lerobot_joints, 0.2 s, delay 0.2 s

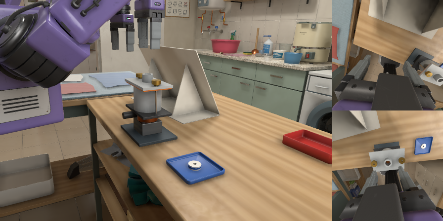R joints 140 38 69 107 -14 -112 109, 412 -118 287, 0 0 -100, -18 -98 0, 60. L joints 155 19 34 95 -4 -89 61, 491 146 259, 0 0 -100, 0 -100 0, 94. Torso joints 672. Base. Camera -65 -711 328, 65 70 -31, 74 -68 2
{"right_j1.pos": 140.1, "right_j2.pos": 37.9, "right_j3.pos": 68.9, "right_j4.pos": 107.1, "right_j5.pos": -13.9, "right_j6.pos": -111.5, "right_j7.pos": 108.8, "right_grip.pos": 64, "left_j1.pos": 154.6, "left_j2.pos": 18.7, "left_j3.pos": 34.2, "left_j4.pos": 94.6, "left_j5.pos": -3.6, "left_j6.pos": -89.3, "left_j7.pos": 61.4, "left_grip.pos": 100, "t1.pos": 672.3, "forward.pos": 0.0, "left.pos": 0.0, "turn_left.pos": 0.0}

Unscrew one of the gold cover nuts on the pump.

{"right_j1.pos": 149.8, "right_j2.pos": 45.3, "right_j3.pos": 55.4, "right_j4.pos": 116.9, "right_j5.pos": -17.6, "right_j6.pos": -103.4, "right_j7.pos": 143.2, "right_grip.pos": 47, "left_j1.pos": 154.6, "left_j2.pos": 18.7, "left_j3.pos": 34.2, "left_j4.pos": 94.6, "left_j5.pos": -3.5, "left_j6.pos": -89.3, "left_j7.pos": 61.5, "left_grip.pos": 100, "t1.pos": 671.3, "forward.pos": 0.0, "left.pos": 0.0, "turn_left.pos": 0.0}
